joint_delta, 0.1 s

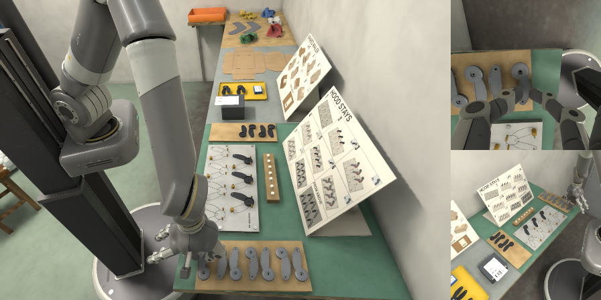R joints 32 37 -33 121 27 38 103, 280 -389 851, -2 1 -100, -91 41 2, 8, tips 0 -17 176, 30 125 157, 0 15 178, -30 125 156. Torso joints 771. Base. Camera 307 -674 1485, 16 71 -68, 96 -27 -6

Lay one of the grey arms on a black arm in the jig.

R510511512500518484492500t500500500i500500500m500500500r500500500
